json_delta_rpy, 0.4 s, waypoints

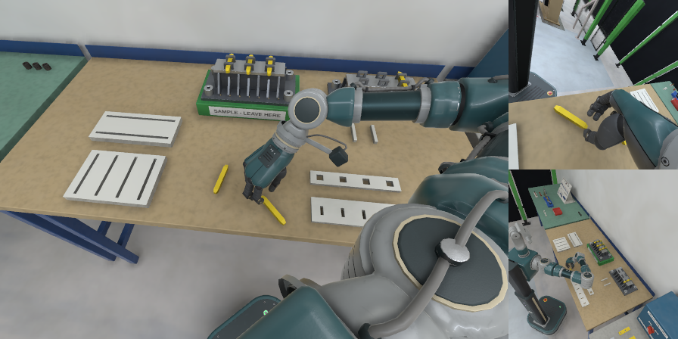R 314 -219 45, 2 0 -100, -3 100 0, 24, tips 15 27 124, 24 66 125, 6 66 125, -10 40 66, -21 39 60. Base. Head -35 56. Camera 110 -46 539, 46 -32 -83, -57 -82 0

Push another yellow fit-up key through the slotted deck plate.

{"arm": {"position": {"x": -9.9, "y": 2.5, "z": -19.8}, "rotation": {"roll": 0.0, "pitch": 0.1, "yaw": -0.3}, "thumb": {"thumb_x": 0.1, "thumb_y": -0.1, "thumb_z": 0.0}, "index": {"index_x": 0.0, "index_y": 0.1, "index_z": 0.0}, "middle": {"middle_x": 0.0, "middle_y": 0.1, "middle_z": 0.0}, "ring": {"ring_x": -0.1, "ring_y": 0.2, "ring_z": -0.9}, "little": {"little_x": 0.3, "little_y": -0.1, "little_z": 0.1}}}
